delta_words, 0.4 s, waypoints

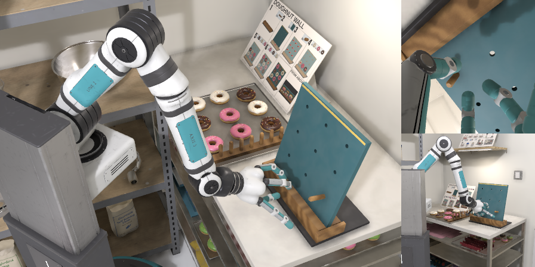R 191 1008 908, 83 47 29, 44 -88 18, 37, tips 0 -27 147, 112 -36 130, 16 22 147, -16 22 146, -109 -35 133. Base. Camera 1146, -2 66 75, 100 3 0

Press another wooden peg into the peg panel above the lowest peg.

R left 76 down 4 away 124 tipnear 14 cw 1 tipleft 25 open 1t500500500i500500500m500500500r499501501l497499496 B500500500
